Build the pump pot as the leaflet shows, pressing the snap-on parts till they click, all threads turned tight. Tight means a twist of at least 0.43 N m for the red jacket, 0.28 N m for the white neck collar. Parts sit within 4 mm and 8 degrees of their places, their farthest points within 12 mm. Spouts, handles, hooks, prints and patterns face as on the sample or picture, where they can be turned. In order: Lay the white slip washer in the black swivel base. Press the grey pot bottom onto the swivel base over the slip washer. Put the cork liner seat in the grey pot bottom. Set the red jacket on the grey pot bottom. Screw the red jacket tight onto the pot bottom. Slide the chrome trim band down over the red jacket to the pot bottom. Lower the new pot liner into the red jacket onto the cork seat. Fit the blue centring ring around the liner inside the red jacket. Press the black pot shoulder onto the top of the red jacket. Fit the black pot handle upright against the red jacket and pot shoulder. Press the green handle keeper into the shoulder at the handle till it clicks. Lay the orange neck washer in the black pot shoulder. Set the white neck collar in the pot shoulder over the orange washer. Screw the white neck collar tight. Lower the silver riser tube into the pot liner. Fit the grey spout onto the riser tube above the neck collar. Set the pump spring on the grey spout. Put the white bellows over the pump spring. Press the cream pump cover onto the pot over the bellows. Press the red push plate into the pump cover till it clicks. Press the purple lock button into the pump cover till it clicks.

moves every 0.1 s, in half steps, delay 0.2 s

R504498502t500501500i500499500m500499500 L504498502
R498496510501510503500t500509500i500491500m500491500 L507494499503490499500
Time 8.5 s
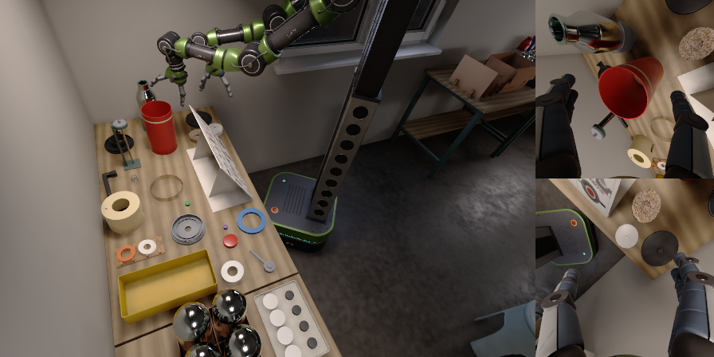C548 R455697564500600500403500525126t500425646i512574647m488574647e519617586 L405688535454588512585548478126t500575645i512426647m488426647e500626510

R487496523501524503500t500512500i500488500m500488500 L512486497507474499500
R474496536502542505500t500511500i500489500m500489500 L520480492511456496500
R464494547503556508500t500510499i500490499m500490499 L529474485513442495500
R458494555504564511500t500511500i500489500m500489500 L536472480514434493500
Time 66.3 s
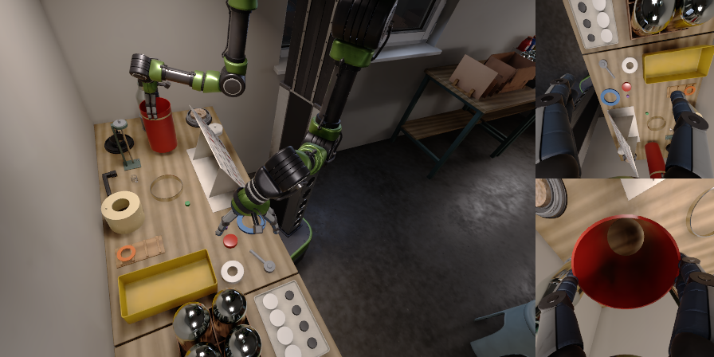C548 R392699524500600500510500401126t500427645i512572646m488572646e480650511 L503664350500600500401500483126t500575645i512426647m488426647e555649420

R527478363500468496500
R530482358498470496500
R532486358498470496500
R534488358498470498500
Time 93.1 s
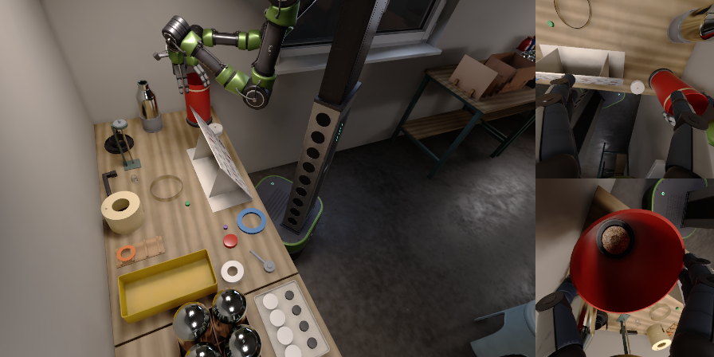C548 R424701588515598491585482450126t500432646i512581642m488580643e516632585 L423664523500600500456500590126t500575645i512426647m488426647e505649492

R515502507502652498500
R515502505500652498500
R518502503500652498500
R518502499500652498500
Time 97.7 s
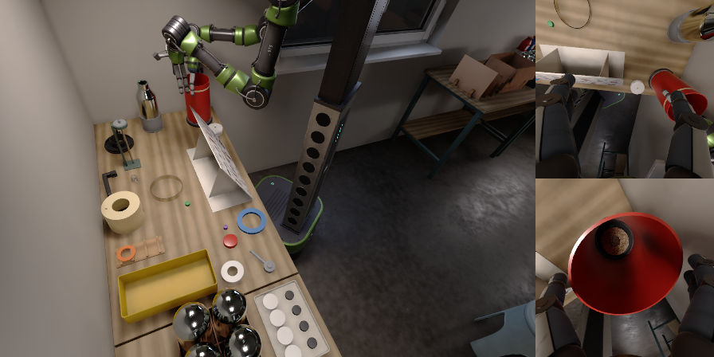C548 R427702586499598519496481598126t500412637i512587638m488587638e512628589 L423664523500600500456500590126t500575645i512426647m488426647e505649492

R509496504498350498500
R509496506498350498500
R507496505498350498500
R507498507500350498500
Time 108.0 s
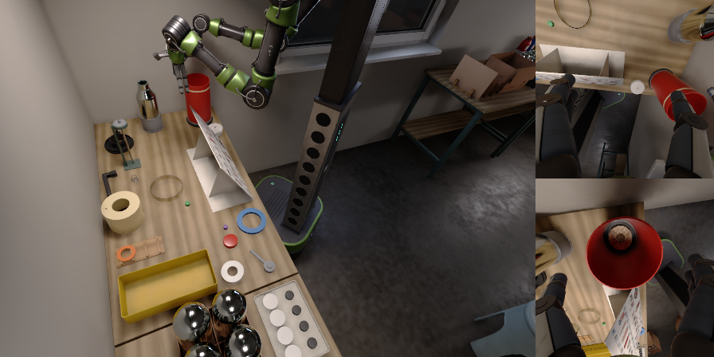C548 R425688587508600503592491537126t500412637i512587639m488588638e524636588 L423664523500600500456500590126t500575645i512426647m488426647e505649492

R532496504500496502500t500508506i500489507m500491506 L497522481500498500500
R562494507497492504500t500511508i500485508m500488508 L489550457500496498500
R595496515497488506500t500512508i500485507m500488508 L484578434501492496500
R616496523497486506500t500515504i500486503m500487504 L480594419501490496500
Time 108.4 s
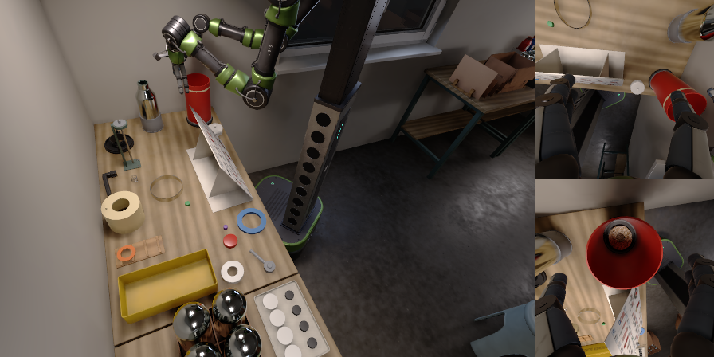C548 R426688587508600503592491538126t500413638i512586640m488587639e524637588 L423664522500600500456500590126t500575645i512426647m488426647e505649492

R627500529497486506500t500516502i500489501m500486502 L479602413501490496500
R630502534495486505500i500488500m500488501 L480608409498490498500
R630506536495488505500t500511500i500488500m500488500 L480610407498490498500
R630512536495488503500t500511500i500488500m500488500 L482610407498490500500
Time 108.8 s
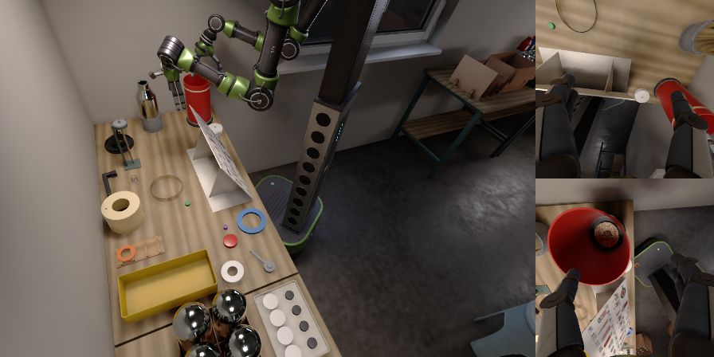C548 R443688591504600502590495544121t500430646i512567647m488570647e541645589 L419679510503600501452501588126t500575645i512426647m488426647e508650490

R630518536497488504500t500511500i500488500m500489500 L485608406500488500500
R628522533500490502500t500510500i500488500m500488500 L485608404500488500500
R619524530500490502500t500510500i500488500m500488500 L487608404500488500500
R605524525500492500500t500511500i500490500m500488500 L489608404500488502500
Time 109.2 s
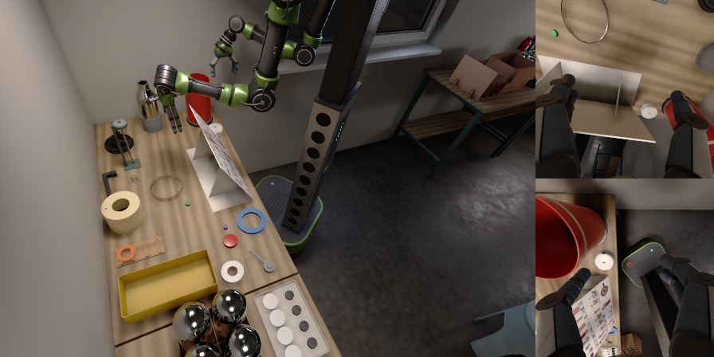C548 R464690596501600500586499551094t500444646i512554647m488556647e561650588 L416697495504600501447502585126t500575645i512426647m488426647e508650489

R586522520500494500500t500510500i500495500m500495500 L491608403498486502500
R566516516502496500500t500504500i500497500m500495500 L493608403497486504500
R541510509m500499500 L495608404497486504500
R521504506t500505499i500494500m500493500 L497606406497486504500
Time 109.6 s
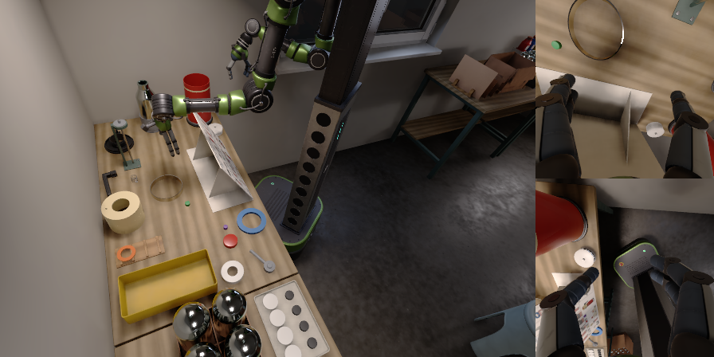C548 R481693601500600499584500555069t500456646i512542647m488543647e577650584 L413715479504600502441501581126t500575645i512426647m488426647e504649486

Rt500502500i500499500m500498500 L500602413497486506500
Rt500508499i500494500m500494500 L502596423497486506500
Rt500499500i500502500m500501500 L505582440497488506500
L506564458497490504500
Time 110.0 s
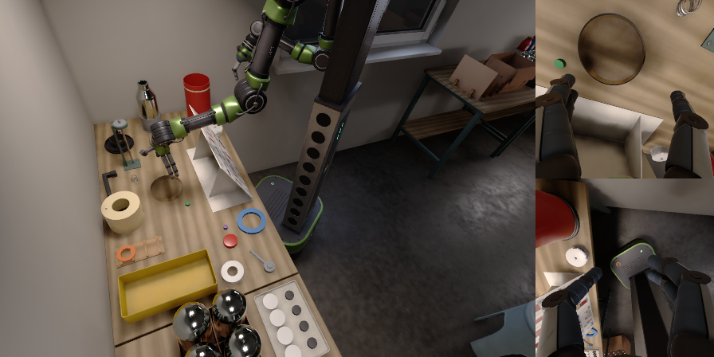C548 R486695602500600500583500556062t500460646i512538647m488539647e582650582 L412733464503600501435501576126t500575645i512426647m488426647e497648481

Ri500503500 L506540477
hold
hold
hold
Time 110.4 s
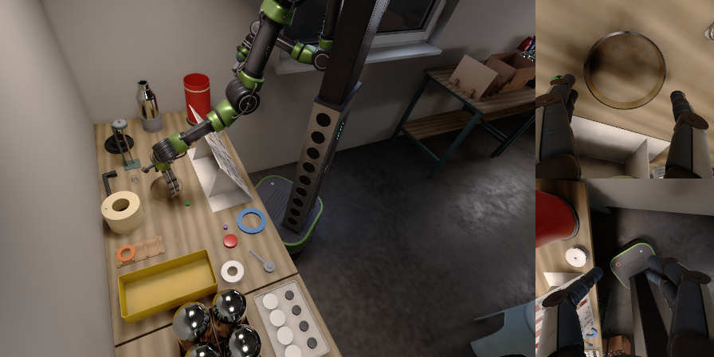C548 R486695602500600500583500556063t500460646i512540647m488540647e582650582 L412745455501600501430500572126t500575645i512426647m488426647e491645476

hold
hold
hold
L500498502
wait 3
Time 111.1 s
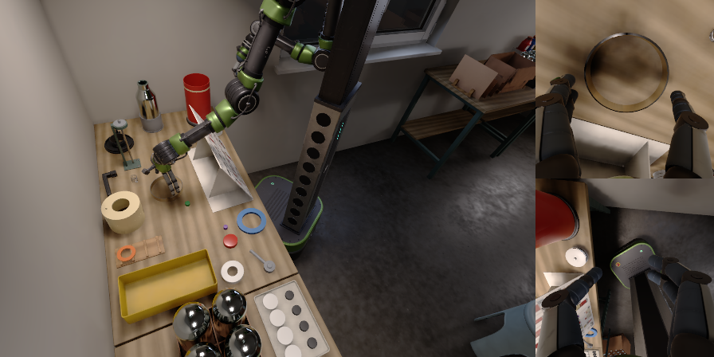C548 R486695602500600500583500556063t500459646i512540647m488540647e581650582 L413746455500600500430500572126t500575645i512426647m488426647e491645476

hold
Lt500505498i500495498m500495498
Lt500514493i500486493m500486493
Lt500522485i500477486m500477486
Lt500523483i500476484m500476484
hold
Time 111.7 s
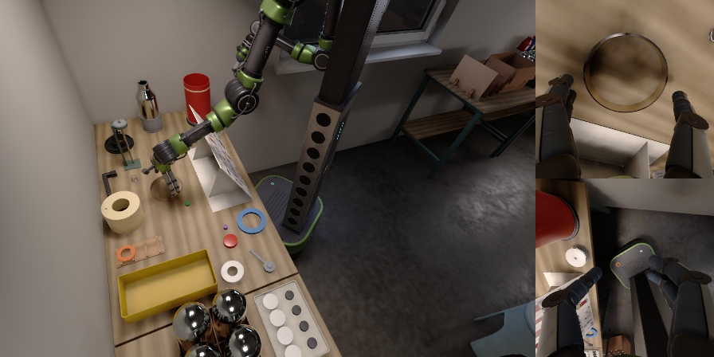C548 R486695602500600500583500556063t500459646i512540647m488540647e581650582 L412746455500600500430500572126t500580644i512422645m488422645e490645476

hold
hold
hold
L500506500t500495503i500504502m500504502
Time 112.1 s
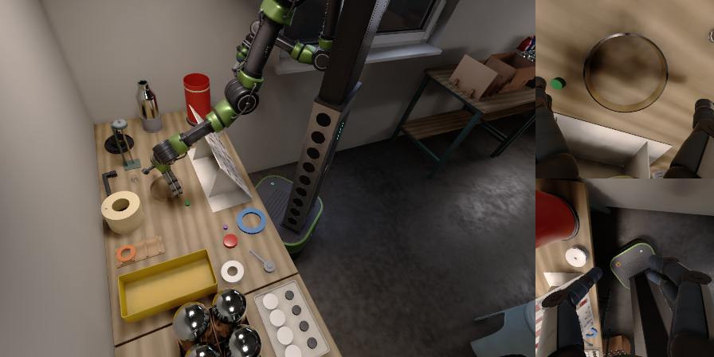C548 R486695602500600500583500556063t500459646i512540647m488540647e581650582 L412746455500600500430500572126t500601628i512400631m488400631e490645476

L498514502500500502500t500487509i500513508m500513508
L496520501t500487509
L496522501t500495503i500512507m500512507
L498524500t500495503i500503501m500503501
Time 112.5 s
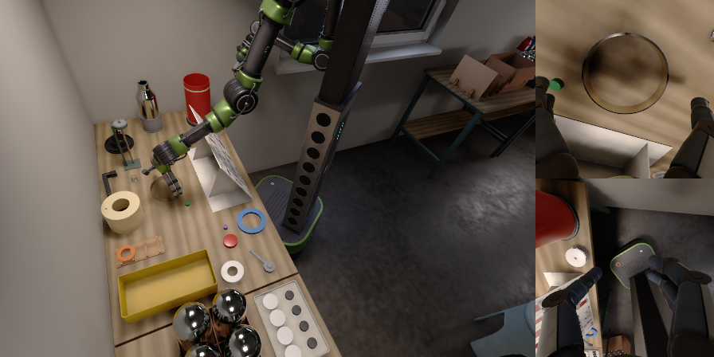C548 R486695602500600500583500556063t500459646i512540647m488540647e581650582 L412748455500600500430500572126t500594633i512405634m488405634e489645476

L500524500t500499500i500502501m500502501
L500524500t500492505i500506503m500506503
L502524500t500499501i500502502m500502502
L502524500t500492504i500507503m500507503
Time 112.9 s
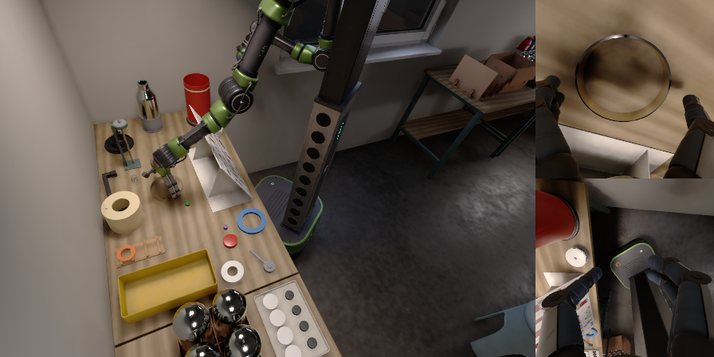C548 R486695602500600500583500556063t500459646i512540647m488540647e581650582 L411752455500600500430500572126t500588637i512412637m488412637e485643474

L504522501t500478508i500517507m500517507
L502514500t500496502i500503502m500503502
Lt500488505i500509504m500509504
Lt500512495i500492497m500492497
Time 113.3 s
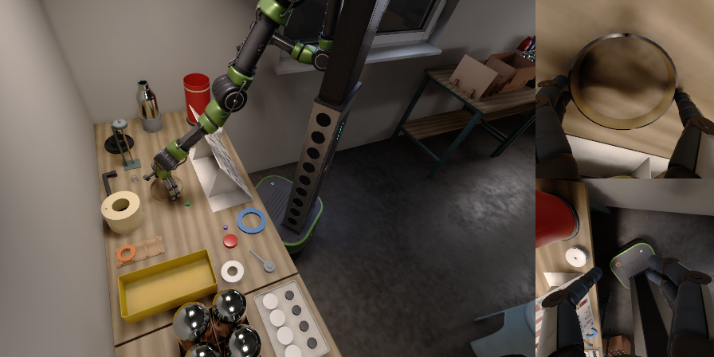C548 R486695602500600500583500556063t500459646i512540647m488540647e582650582 L411756455500600500430500572126t500576643i512422642m488422642e480640471

Lt500513494i500491496m500491496
Lt500515493i500490495m500490495
L502498500t500505497i500496498m500496498
Lt500493505i500506504m500506504
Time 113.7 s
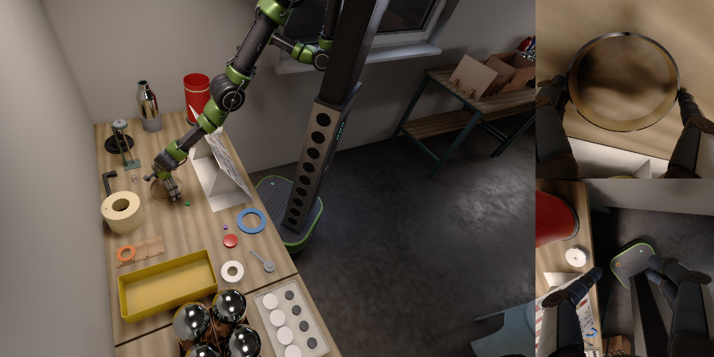C548 R486695602500600500583500556063t500459646i512540647m488540647e582650582 L411757455500600500430500572126t500586639i512415640m488415640e478639470

Lt500490506i500506504m500506504
Li500506504m500507504
Lt500492505i500506504m500507504
Lt500494503i500506503
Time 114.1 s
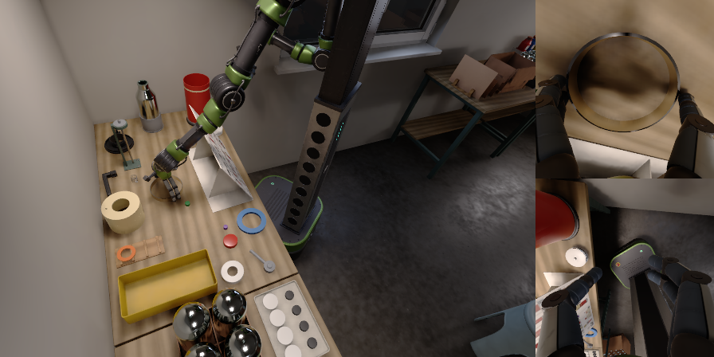C548 R486695602500600500583500556063t500459646i512540647m488540647e582650582 L411757455500600500430500572126t500583641i512418642m488417642e478639470

Lt500494503i500507504m500505503
Li500503501m500502501
Lt500492503i500505502m500505502
Lt500489505i500508503m500507503
Lt500488504i500509503m500508503
R507484507 L502484502t500489504
R513460519498506500500 L499460504500502500500
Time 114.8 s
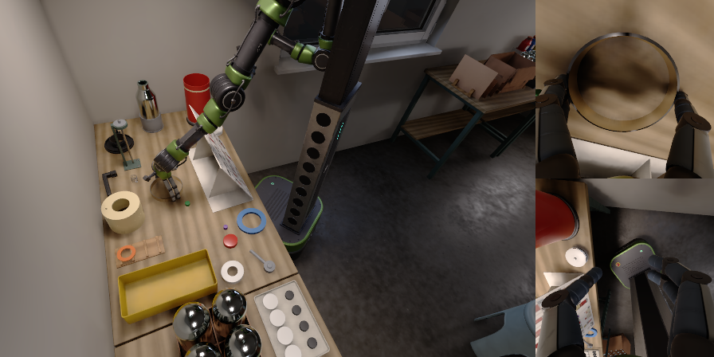C548 R486695602500600500583500556063t500459646i512540647m488540647e582650582 L411757455500600500430500572126t500578644i512421644m488420644e478639470

R519428532498510500500 L494432513500504498500i500509504m500508503
R527402543498516500500 L484410532500508498500
R531388550500518500500 L476398555501512496500
R533386551500518500500 L467392571503514496500
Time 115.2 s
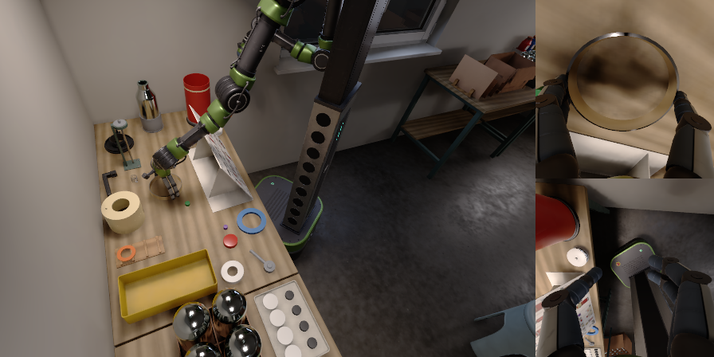C548 R487690604500600500584500554063t500459646i512540647m488540647e581650582 L411752456500600500431500572126t500577644i512421644m488421644e484642473

R531398544500516498500 L463392581503516496500
R526416535500514498500 L462392585502514498500
R520440524502510498500 L465392589500514498500
R514466515502506500500 L467392590500514498500
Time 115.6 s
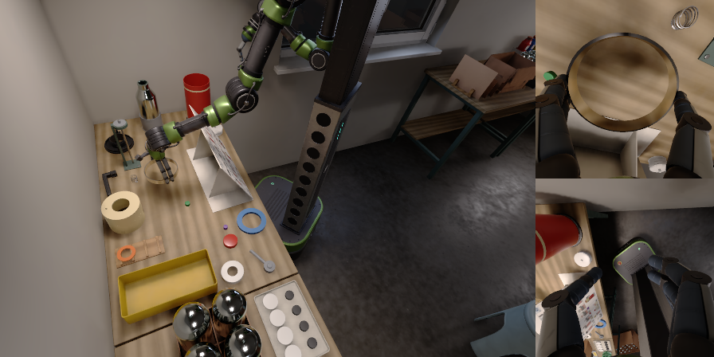C548 R492672612500600499589501545064t500459646i512540647m488540647e578650583 L406735466502600501436500577126t500577644i512421644m488421644e490646480

L471392590500512498500
L471392590500512498500
L471390590500510500500
L471390590500510500500
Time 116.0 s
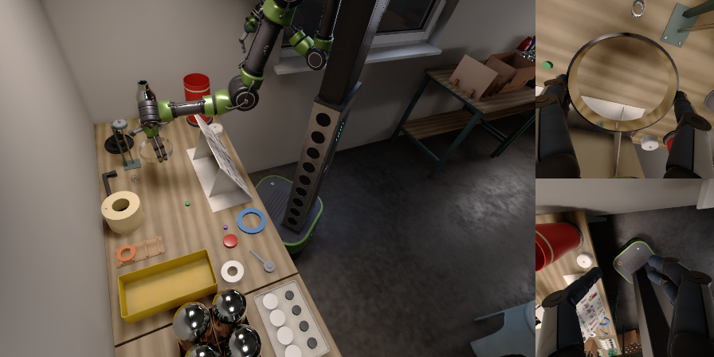C548 R494664615500600500591500541064t500459646i512540647m488540647e575650584 L400720479503600501442501581126t500577644i512421644m488421644e491646484

L472390588500510500500
L470388588500510502500
L468388586500510502500
L468388586500510502500
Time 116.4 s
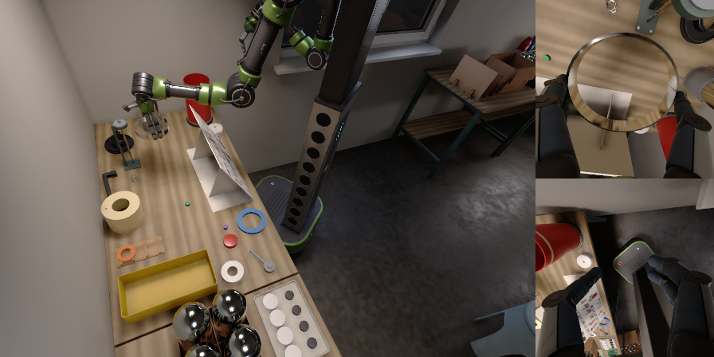C548 R494664616500600500591500541064t500459646i512540647m488540647e575650584 L395700495503600500448502585126t500577644i512421644m488421644e488646487

L468388586498508502500
L471388584498508502500
L471388584497508504500
L472386584497508504500
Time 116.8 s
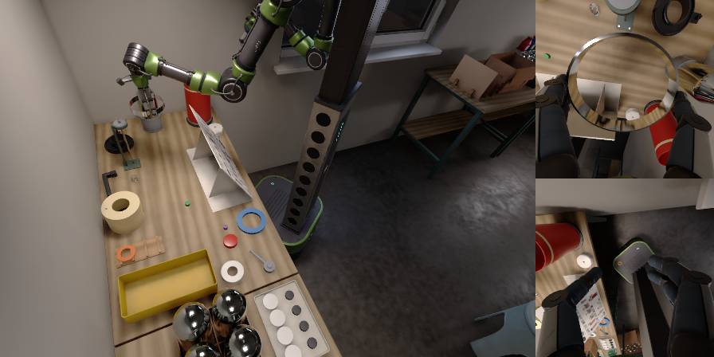C548 R494664616500600500591500541064t500459646i512540647m488540647e575650584 L389682509502600499452502588126t500577644i512421644m488421644e481643491

L472386584497508506500
L474384585495508505500
L476384585495506505500
L478384586495506507500t500491504i500510504m500509504
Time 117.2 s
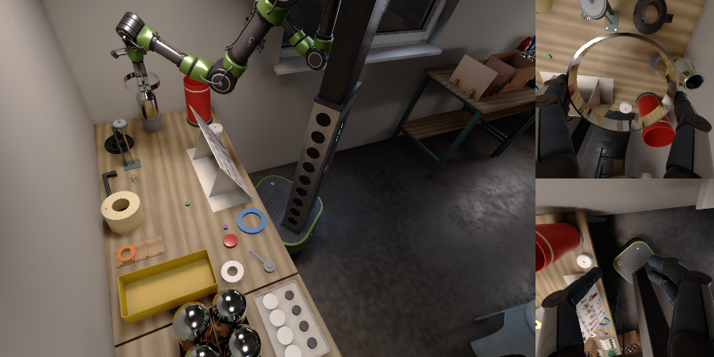C548 R494664616500600500591500541064t500459646i512540647m488540647e575650584 L384664523500600497456503590126t500577644i512421644m488421644e471638497

L481388582495506507500
L482394576494506509500
L486406567495506507500
L490424553495504507500
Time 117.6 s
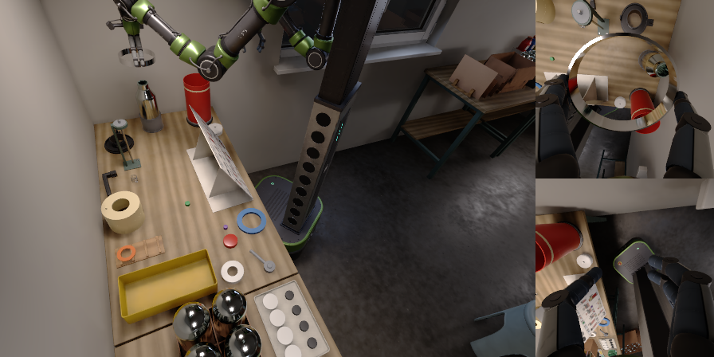C548 R494664616500600500591500541064t500459646i512540647m488540647e576650584 L379645537496600493459504591126t500578644i512422644m488421644e462631505

L495444538
L498468522
hold
hold
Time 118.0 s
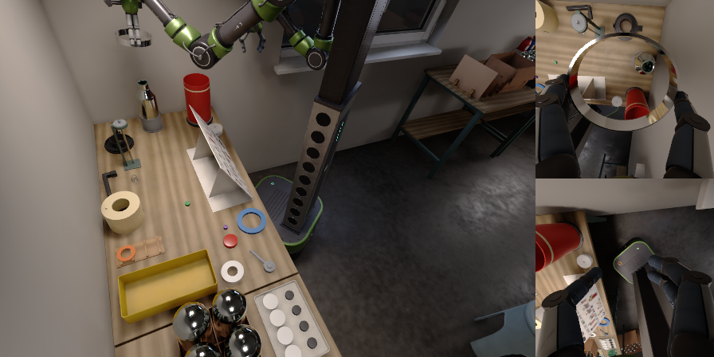C548 R494664616500600500591500541064t500459646i512540647m488540647e576650584 L377632547492599490462506592126t500578644i512422644m488422644e456624512

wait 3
Li500508503m500508503
L504498499
L505498497
hold
hold
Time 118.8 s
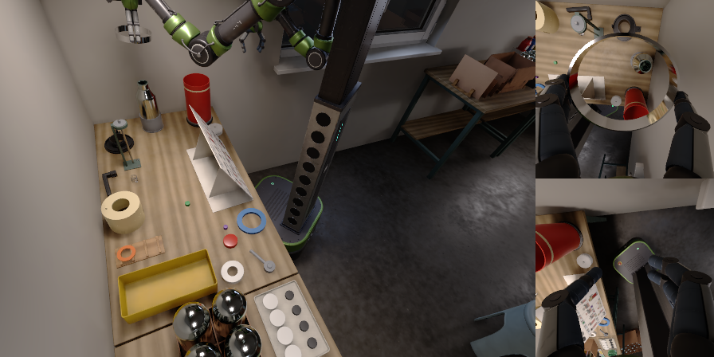C548 R494664616500600500591500541064t500459646i512540647m488540647e576650584 L377630548492599490462506592126t500578644i512422644m488422644e455623513

hold
hold
B493498500
B479493500
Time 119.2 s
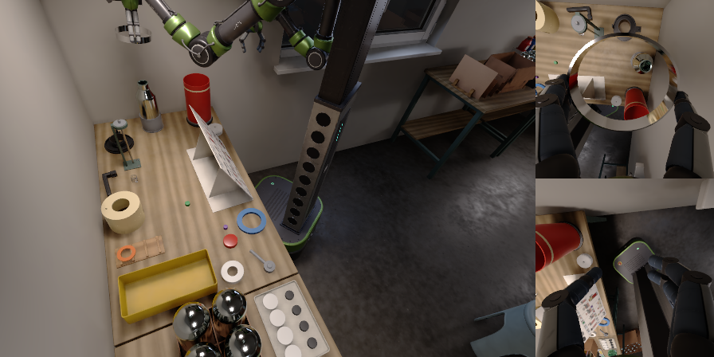C548 R494664616500600500591500541064t500459646i512540647m488540647e576650584 L377630548492599490462506592126t500578644i512422644m488422644e455623512

B464488500
L519488497500500502500 B454485500
B449484499
B449484499
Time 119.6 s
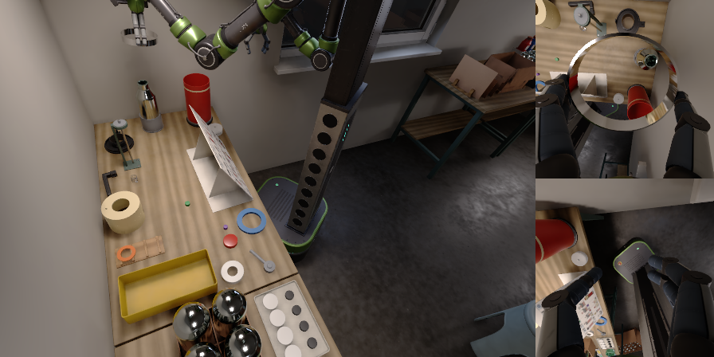C548 R504665614501600500591499541064t500459646i512540647m488540647e584650582 L386631545493599490462506592126t500578644i512422644m488422644e463623511

B456486500
B469490500
B486495500
hold
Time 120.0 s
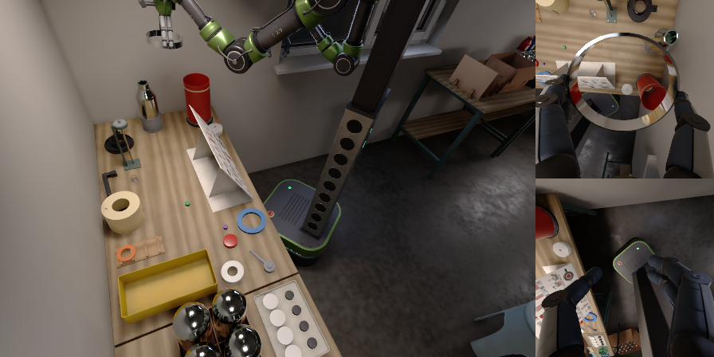C548 R528664608499600500591501541064t500459646i512540647m488540647e606650577 L411629541491599490462506592126t500578644i512422644m488422644e485623506

hold
hold
hold
hold
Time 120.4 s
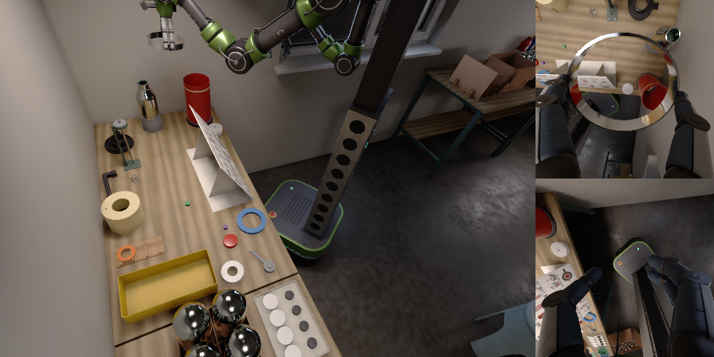C548 R527665609500600500591500541064t500459646i512540647m488540647e609650577 L409631541492599490462506592126t500578644i512422644m488422644e488623506

hold
hold
hold
hold
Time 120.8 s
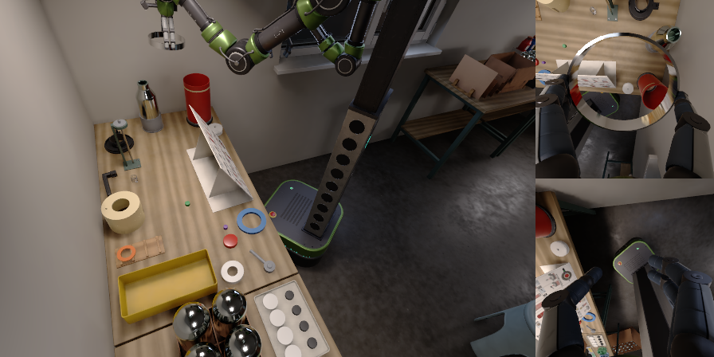C548 R529664608500600500591500541064t500459646i512540647m488540647e610650576 L411630541492599490462506592126t500578644i512422644m488422644e489623506

hold
hold
hold
hold
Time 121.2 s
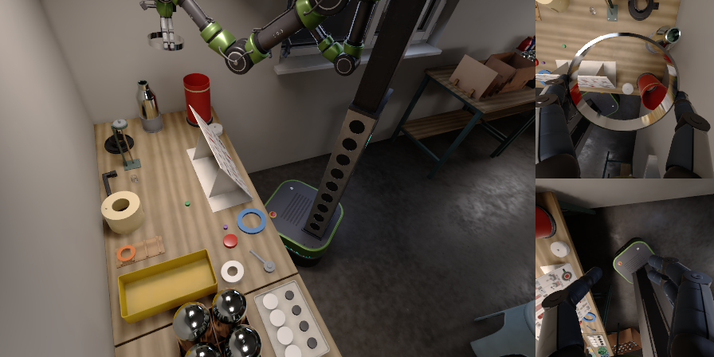C548 R528664609500600500591500541064t500459646i512540647m488540647e609650577 L410630541492599490462506592126t500578644i512422644m488422644e489623506

R504502501 L504500499
R500508500e495508503 L502506500e498506502
R500516500e495518503 L500516500e498514502
R500524500e495528503 L500524500e498524502
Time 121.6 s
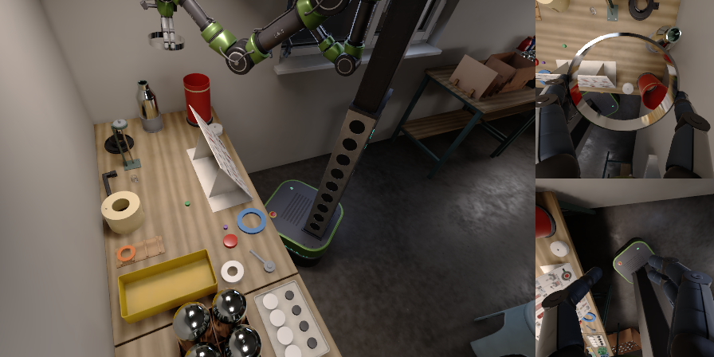C548 R528664608500600500591500541064t500459646i512540647m488540647e609650576 L411630541492599490462506592126t500578644i512422644m488422644e489623506

R502534500e498536502 L502532500e498534502
R502542498e498544502 L504542499e498542502
R504552499e500550500 L504550499e500550500
R502560498e500554500 L504558499e502554500
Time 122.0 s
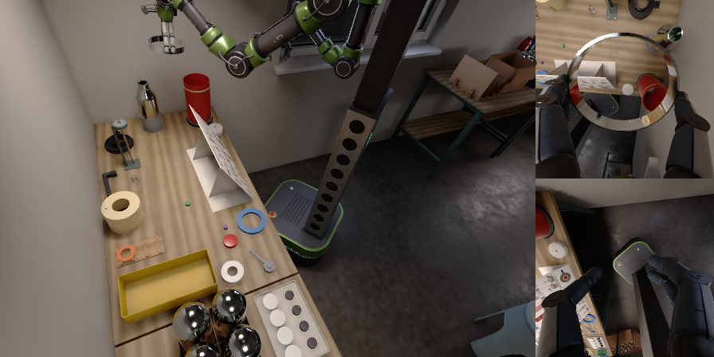C548 R528669609500600500591500541064t500459646i512540647m488540647e609654577 L410635541492599490462506592126t500578644i512422644m488422644e489626506

R502564500e502554498 L502564500e502558500
R502560500e500554500 L502560500e500556500
R502558500e500554500 L502558500e500554500
R502552500e498554502 L502550500e498552502
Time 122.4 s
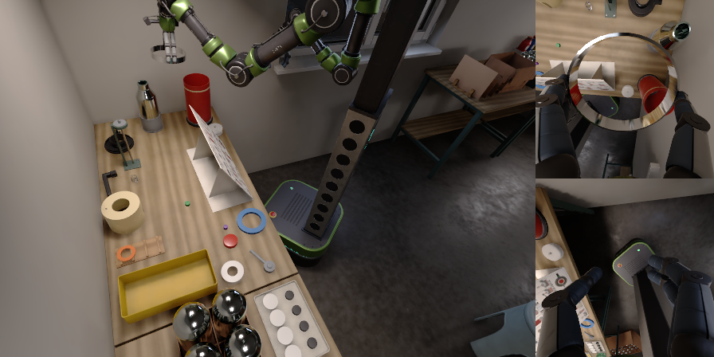C548 R528679609500600500591500541064t500459646i512540647m488540647e610662576 L410645541492599490462506592126t500578644i512422644m488422644e489635505

R502552498e498554502 L502550498e498552502
R502552498e498554502 L502550498e498552502
R502554498e498554502 L502554498e500554500
R502554500e498554502 L502552500e498552502
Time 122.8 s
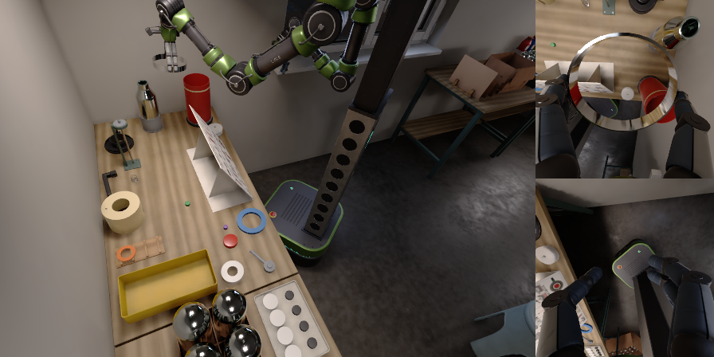C548 R528688609500600500591500541064t500459646i512540647m488540647e610671576 L410654541492599490462506592126t500578644i512422644m488422644e489644505

R502552500e496554501 L502550500e498552502
R502554500e498554502 L502552500e498552502
R502552500e498554502 L504552499e500552502
R502552498e498554502 L504552499e500552500
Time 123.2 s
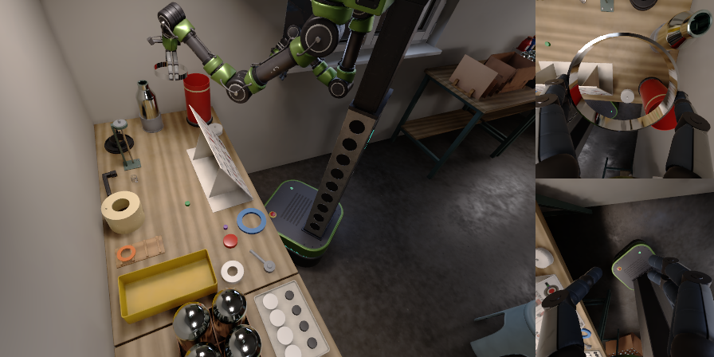C548 R528697609500600500591500541064t500459646i512540647m488540647e610680576 L410663541492599490462506592126t500578644i512422644m488422644e489653505

R502550498e498554502 L502550498e498552502
R502554498e498554502 L502552498e498552502
R502554500e498554502 L502552500e498552502
R502554500e498554502 L502552500e498552502
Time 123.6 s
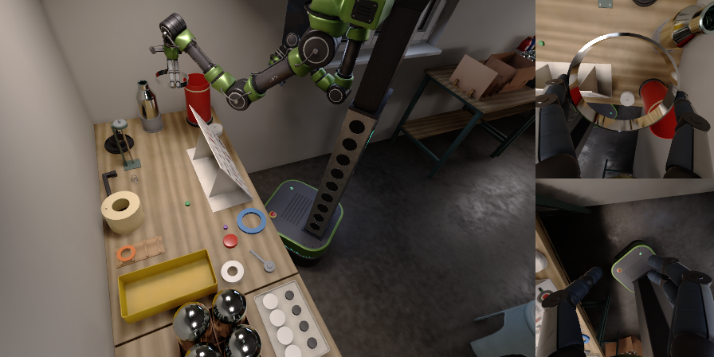C548 R528706609500600500591500541064t500459646i512540647m488540647e610689576 L410672541492599490462506592126t500578644i512422644m488422644e489662505

R502552500e498554502 L502550500e498552502
R502550500e496554501 L502550498e498552502
R502552498e498554502 L502552498e500552500
R502552498e498554502 L502552498e498552500
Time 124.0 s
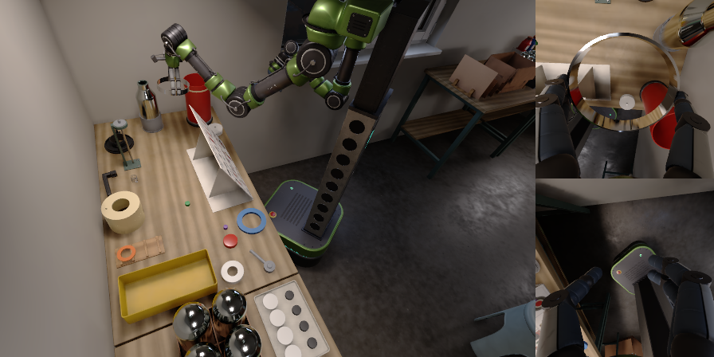C548 R528715609500600500591500541064t500459646i512540647m488540647e610698576 L410681541492599490462506592126t500578644i512422644m488422644e489671505

R502554498e498554502 L502552500e500554502
R502554500e498556502 L502554500e500554502
R502554500e498556502 L502554500e500554502
R502554500e498556502 L502554500e500554500
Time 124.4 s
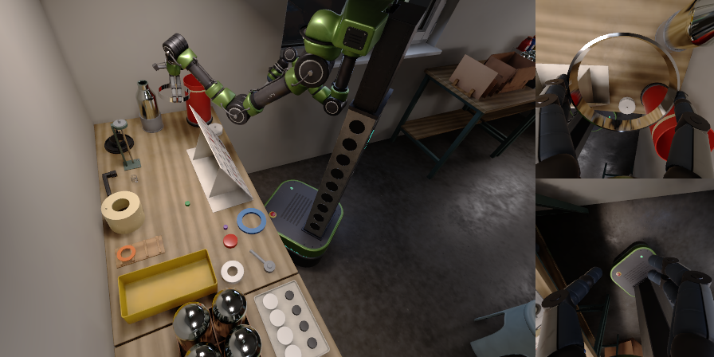C548 R528723609500600500591500541064t500459646i512540647m488540647e610706576 L410689541492599490462506592126t500578644i512422644m488422644e489680505

R502552500e498556502 L502552498e498554502
R502554500e498556502 L502552498e498554502
R502554500e498556502 L502552498e498554502
R502556498e498556502 L502552500e500554502
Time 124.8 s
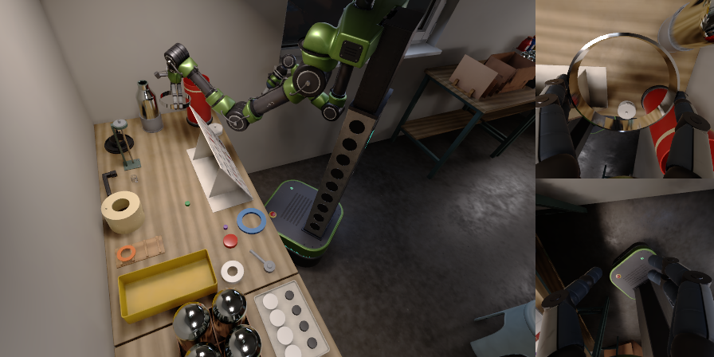C548 R528732609500600500591500541064t500459646i512540647m488540647e610716576 L410699541492599490462506592126t500578644i512422644m488422644e489689505

R502554498e498556502 L502552500e498554502
R502556498e498556502 L502554500e500554502
R502554500e498556502 L502552498e500554502
R500548500e495556503 L502548498e498552502
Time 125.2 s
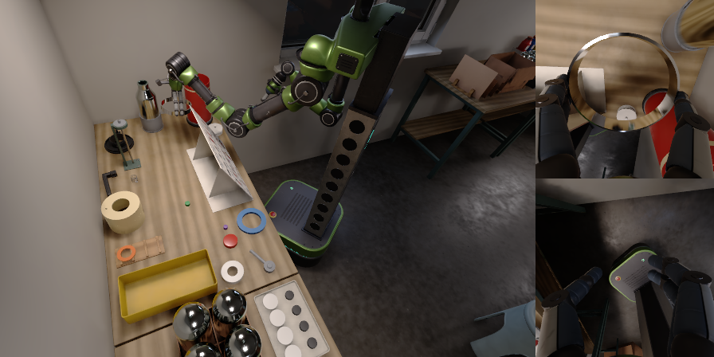C548 R528742609500600500591500541064t500459646i512540647m488540647e610725576 L410708541492599490462506592126t500578644i512422644m488422644e489698505

R500540500e491556504 L502540498e495548503
R500530500e491544504 L502530500e495538503
R502522500e495530503 L502520500e496526501
Re498516502 L502510500
